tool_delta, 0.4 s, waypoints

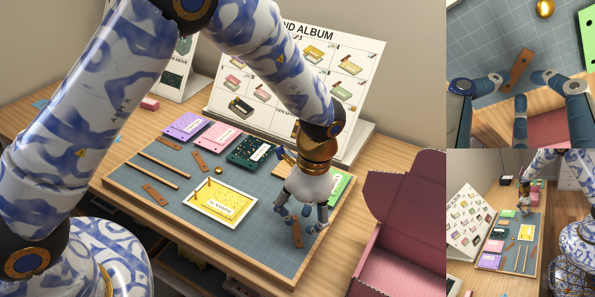R 162 598 506, 1 100 0, 100 -1 2, 31, tips 0 -24 147, 20 11 146, -20 12 147. Base. Camera 658, 0 63 78, 100 0 0

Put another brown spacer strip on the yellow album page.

R500500524500500500501t500500500i501500500m499500500
